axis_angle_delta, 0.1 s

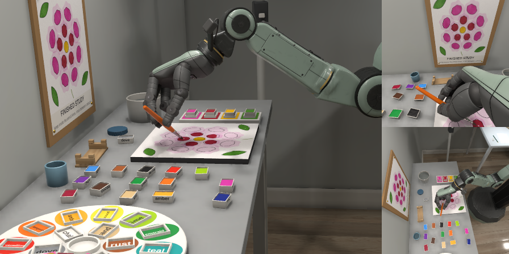R 720 253 87, 10 59 -80, 97 -23 -5, 6, tips 20 42 149, 31 66 150, 8 68 150, -14 52 68. Camera 356 1390 425, 25 -93 -29, -97 -24 -5

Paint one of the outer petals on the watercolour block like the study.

position: -0.2 -0.5 0.0; rotation: 0.80 -0.50 -0.32 0.1; gripper: 0.0; thumb: 0.4 1.8 -0.6; index: -0.3 -1.2 -0.5; middle: 0.0 -0.5 -0.2; ring: 0.0 0.0 0.0
